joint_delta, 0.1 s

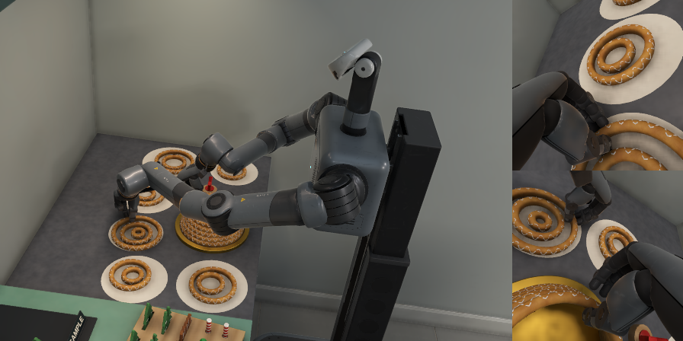R joints 23 45 -47 126 22 -97 81, 477 -141 84, -17 6 -98, 92 -33 -18, 25, tips 17 26 123, 25 67 125, 6 67 124, -13 41 66. L joints 66 7 -64 45 72 -48 -15, 662 -102 16, -4 7 -100, -50 86 8, 8, tips 17 -29 123, 24 -54 124, 6 -53 125, -13 -40 65. Torso joints 670. Base. Camera 267 1317 1233, 1 -82 -57, -99 -9 11

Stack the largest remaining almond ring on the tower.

R503500505504505493499499t500500500i500499500m500500500r500500500 L500498500496501500498492t503473490i499511495m500516491r500500497 B500500500
